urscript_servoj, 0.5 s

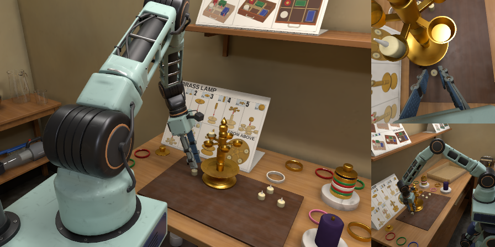R joints 1 54 15 91 -44 49 -49, 566 -9 69, 0 -35 -94, -100 -1 0, 32. Torso joints 409. Base. Camera -314 -284 624, 86 31 -41, 35 -94 2
servoj([0.0171, 0.9446, 0.2554, 1.5797, -0.7725, 0.8561, -0.8551])
rq_move(195)
set_torso([0.409])
set_base([0.000, 0.000, 0.0000])

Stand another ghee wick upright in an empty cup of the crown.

servoj([0.0023, 1.0026, 0.2352, 1.5583, -0.7908, 0.8203, -0.8307])
